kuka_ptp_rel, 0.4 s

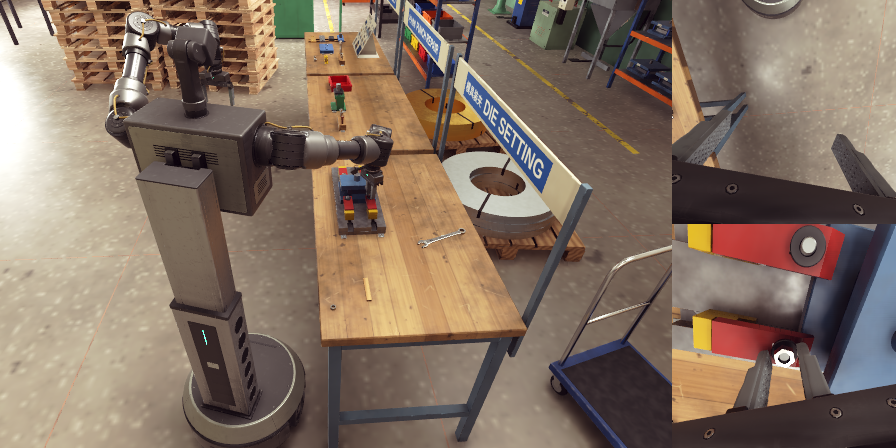R joints 66 40 -77 54 -77 -13 148, 577 -441 101, 0 0 -100, 74 67 -1, 28. L joints 125 19 -126 83 -72 35 149, 590 229 446, 0 0 -100, 0 100 0, 110. Torso joints 929. Base. Camera -960 -649 1163, 76 18 -62, 24 -97 1

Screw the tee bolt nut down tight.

R: PTP_REL {A1 3.25, A2 0.58, A3 -8.87, A4 2.22, A5 3.74, A6 5.13, A7 -44.82}
L: PTP_REL {A1 -0.05, A2 0.00, A3 0.00, A4 0.01, A5 0.03, A6 -0.05, A7 0.03}
